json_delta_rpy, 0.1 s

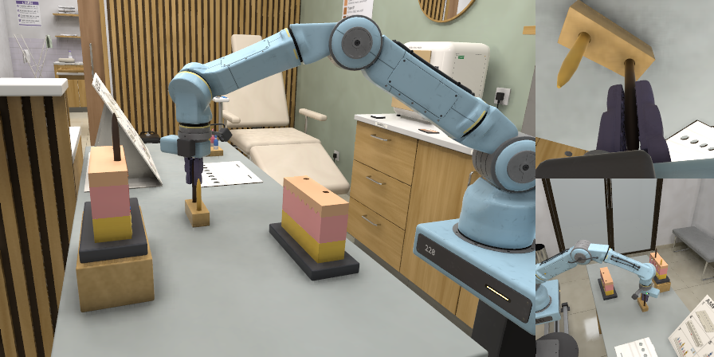R 667 -248 84, 0 0 -100, 71 -71 0, 9. Camera 832 620 360, -34 -89 -30, -94 35 3

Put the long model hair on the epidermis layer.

{"arm": {"position": {"x": 0.0, "y": 0.0, "z": 5.5}, "grip": 0.09}}
